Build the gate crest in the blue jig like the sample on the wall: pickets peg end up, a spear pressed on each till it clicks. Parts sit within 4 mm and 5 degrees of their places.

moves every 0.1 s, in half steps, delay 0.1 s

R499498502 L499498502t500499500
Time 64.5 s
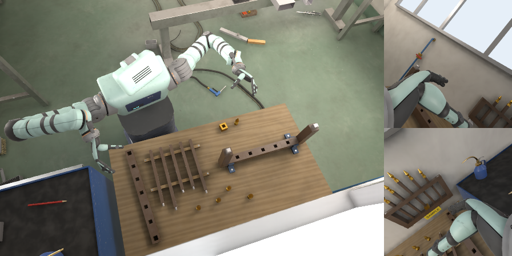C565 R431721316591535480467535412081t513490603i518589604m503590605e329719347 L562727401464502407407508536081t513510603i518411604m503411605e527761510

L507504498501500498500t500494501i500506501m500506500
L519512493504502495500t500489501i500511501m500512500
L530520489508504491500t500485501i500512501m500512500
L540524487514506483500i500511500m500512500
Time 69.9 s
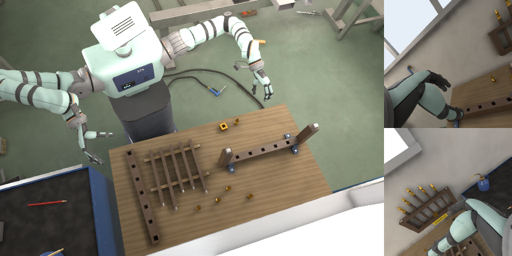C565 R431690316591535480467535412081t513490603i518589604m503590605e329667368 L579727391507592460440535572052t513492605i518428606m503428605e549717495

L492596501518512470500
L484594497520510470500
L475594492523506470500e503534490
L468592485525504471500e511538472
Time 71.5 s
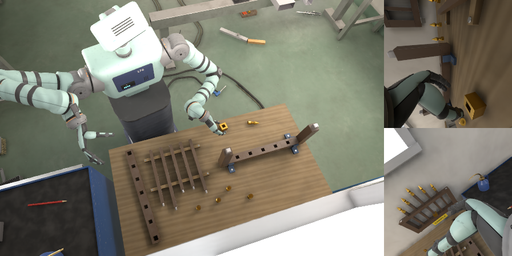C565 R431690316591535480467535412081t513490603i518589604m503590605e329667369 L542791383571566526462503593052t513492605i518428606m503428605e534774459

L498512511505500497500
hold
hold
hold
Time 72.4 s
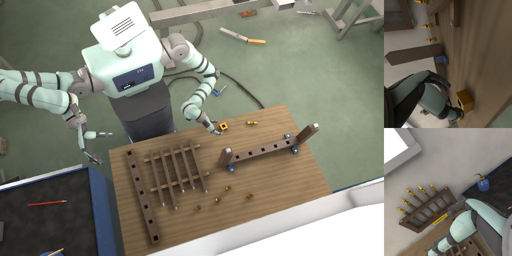C565 R431690316591535480467535412081t513490603i518589604m503590605e329667369 L541795385573562530462500593052t513492605i518428606m503428605e532775459

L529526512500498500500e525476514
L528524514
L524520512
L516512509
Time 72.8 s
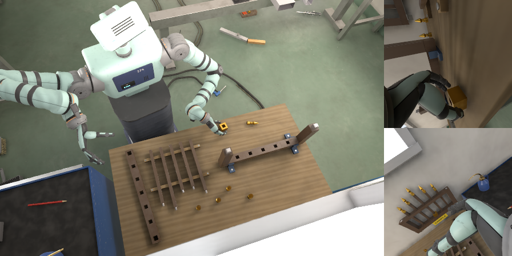C565 R431690316591535480467535412081t513490603i518589604m503590605e329667369 L547801388573561531461500592052t513492605i518428606m503428605e536771462

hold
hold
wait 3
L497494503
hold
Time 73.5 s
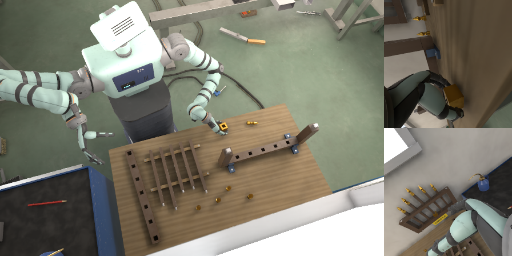C565 R431690316591535480467535412081t513490603i518589604m503590605e329667369 L548802388573562531461500592052t513492605i518428606m503428605e538769464

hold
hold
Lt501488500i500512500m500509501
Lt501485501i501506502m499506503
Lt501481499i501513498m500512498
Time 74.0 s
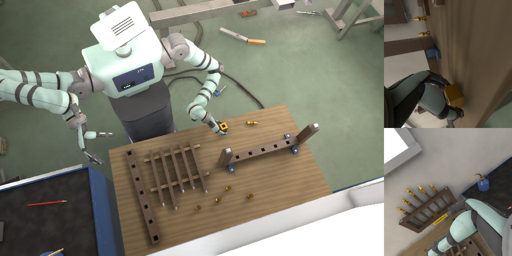C565 R431690316591535480467535412081t513490603i518589604m503590605e329667369 L548802388573562531461500592048t513491605i518430606m503430605e538770464

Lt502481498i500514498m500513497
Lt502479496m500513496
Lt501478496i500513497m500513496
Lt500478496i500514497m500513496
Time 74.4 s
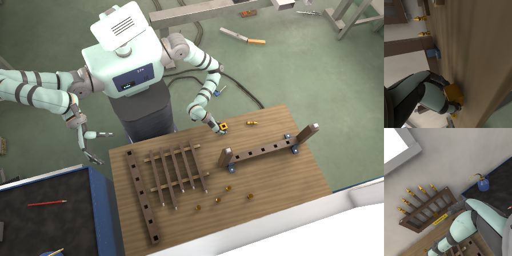C565 R431690316591535480467535412081t513490603i518589604m503590605e329667369 L548802388573562531461500592031t514482606i519438606m503438606e538770464

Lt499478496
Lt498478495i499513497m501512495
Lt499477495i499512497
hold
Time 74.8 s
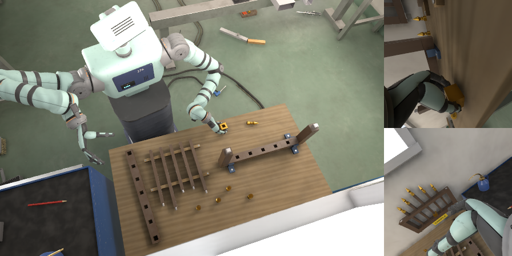C565 R431690316591535480467535412081t513490603i518589604m503590605e329667369 L548802388573562531461500592031t512483607i520440606m503439605e538770464

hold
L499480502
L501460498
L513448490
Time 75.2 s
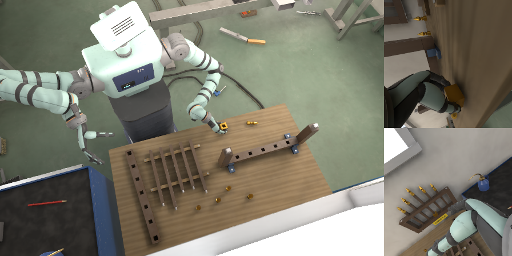C565 R431690316591535480467535412081t513490603i518589604m503590605e329667369 L548800388573562531461500592031t512483607i520440606m503439605e538770464

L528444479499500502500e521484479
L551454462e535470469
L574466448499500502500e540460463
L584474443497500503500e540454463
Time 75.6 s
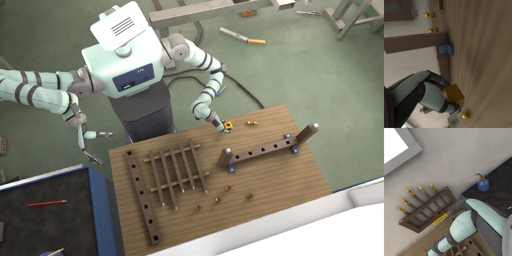C565 R431690316591535480467535412081t513490603i518589604m503590605e329667369 L554790383572562530461500592031t512483607i520440606m503439605e542766460

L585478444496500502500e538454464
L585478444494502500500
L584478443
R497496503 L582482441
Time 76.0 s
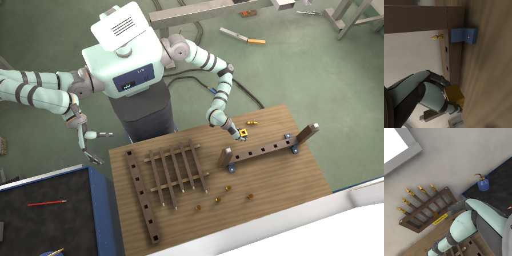C565 R431690316591535480467535412081t513490603i518589604m503590605e329667369 L573786370571564529461501592031t512483607i520440606m503439605e549757451

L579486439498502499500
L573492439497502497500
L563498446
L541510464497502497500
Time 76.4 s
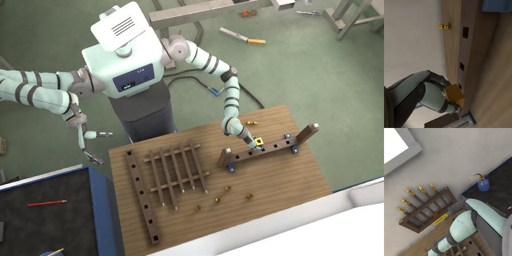C565 R431690316591535480467535412081t513490603i518589604m503590605e329667369 L591784357571564528461502592031t512483607i520440606m503439605e552751439

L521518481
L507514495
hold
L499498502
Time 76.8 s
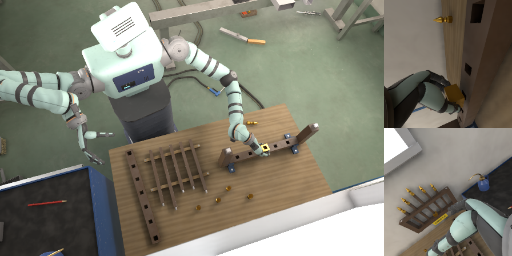C565 R431690316591535480467535412081t513490603i518589604m503590605e329668369 L597787351572564527462503592031t511483607i520440606m503439605e551751434

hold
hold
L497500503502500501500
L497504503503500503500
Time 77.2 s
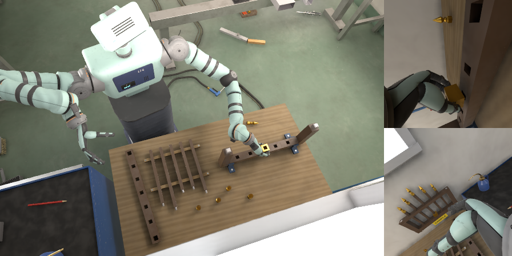C565 R431690316591535480467535412081t513490603i518589604m503590605e329668369 L597787351572564527462504593031t511483607i520440606m503439605e551751434

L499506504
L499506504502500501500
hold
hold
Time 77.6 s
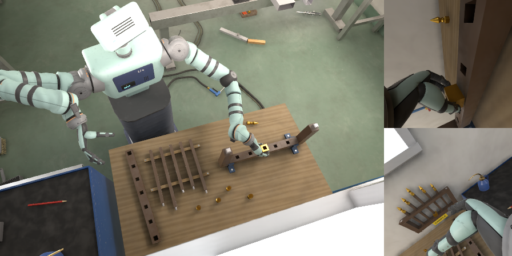C565 R431690316591535480467535412081t513490603i518589604m503590605e329668369 L597789351571564528462501593031t511483607i520440606m503439605e551751434

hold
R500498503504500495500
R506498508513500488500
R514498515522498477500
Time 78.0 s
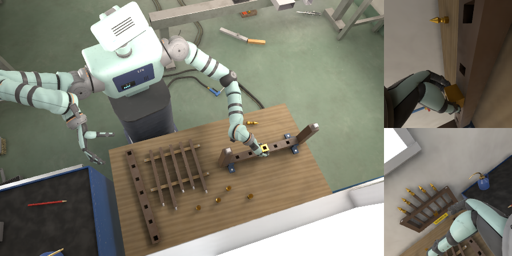C565 R431690317592533481468538413081t513490603i518589604m503590605e329668368 L597789352571564528462501593031t511483607i520440606m503439605e551751434

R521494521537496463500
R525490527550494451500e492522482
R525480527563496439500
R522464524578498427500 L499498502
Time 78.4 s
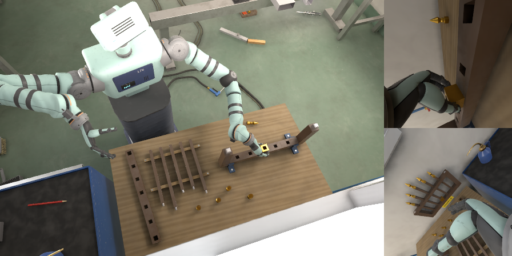C565 R437688321599508490487570430081t513490603i518589604m503590605e327671365 L597789351571564528462501593031t511483607i520440606m503439605e551751434

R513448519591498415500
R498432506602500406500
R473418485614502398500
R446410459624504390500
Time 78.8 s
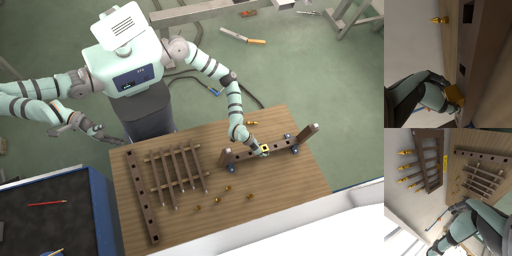C565 R438674323586455475545589492081t513490603i518589604m503590605e323681361 L597789351571564528462501593031t511483607i520440606m503439605e550751434

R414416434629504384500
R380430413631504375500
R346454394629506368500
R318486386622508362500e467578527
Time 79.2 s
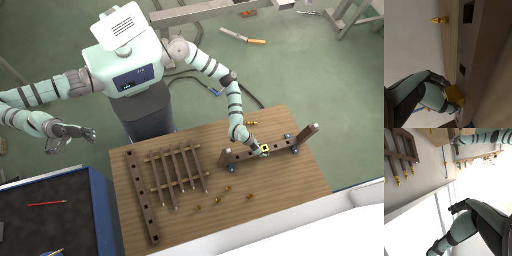C565 R415658304535452420591498540081t513490603i518589604m503590605e316696361 L597789351571564528462501593031t511483607i520440606m503439605e550751434

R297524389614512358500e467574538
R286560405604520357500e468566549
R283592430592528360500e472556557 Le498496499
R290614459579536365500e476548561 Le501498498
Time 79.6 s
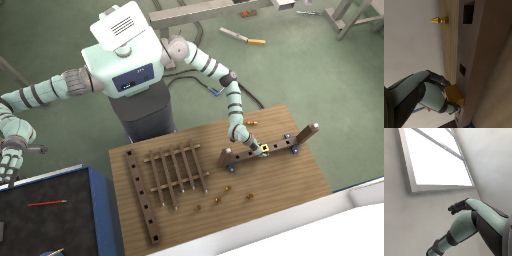C565 R370669281504514401533406488081t513490603i518589604m503590605e309712369 L597789351571564528462501593031t511483607i520440606m503439605e550751434

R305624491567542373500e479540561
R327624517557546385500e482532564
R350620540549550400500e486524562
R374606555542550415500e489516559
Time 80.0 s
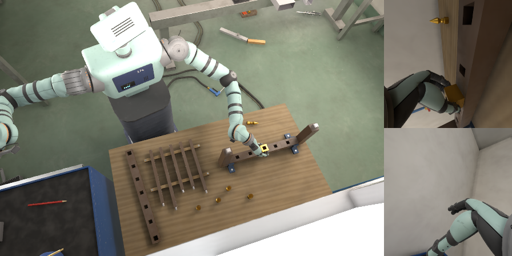C565 R330697281510554416441435452081t513490603i518589604m503590605e304722384 L596789351571564528462501593031t511483607i520440606m503439605e551751434

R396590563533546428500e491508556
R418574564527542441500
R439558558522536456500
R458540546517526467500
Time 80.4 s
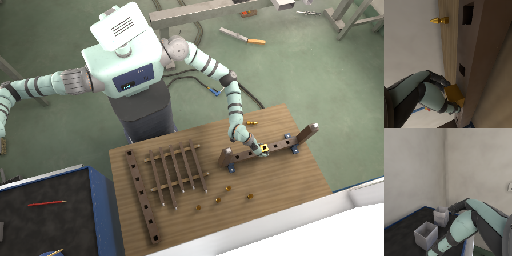C565 R309717294515565426406485468081t513490603i518589604m503590605e302726396 L596789352571564528462501593031t511483607i520440606m503439605e551751434

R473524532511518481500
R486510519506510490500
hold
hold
